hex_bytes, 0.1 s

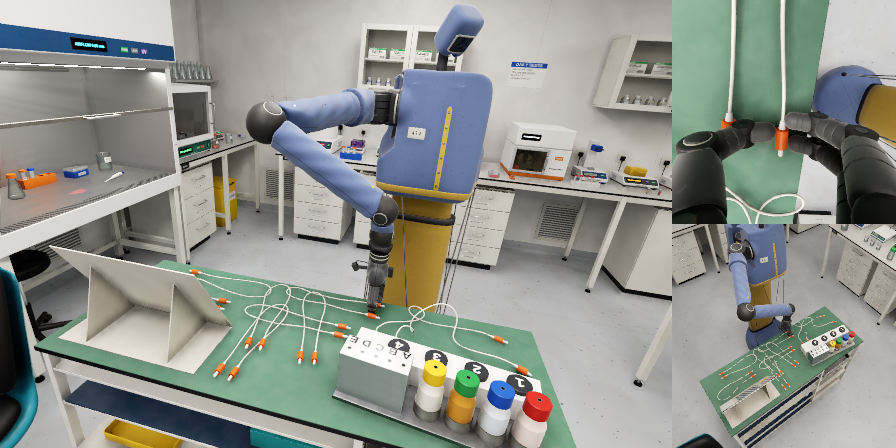R 173 714 1021, 1 100 1, 23 -1 97, 11, tips 0 -21 159, 15 10 160, -15 16 160. Base. Camera 718, 2 38 92, 100 -6 0

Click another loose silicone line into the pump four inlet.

7FC8067F5800800800FFF8008407F48008177F58007D77F1800800800
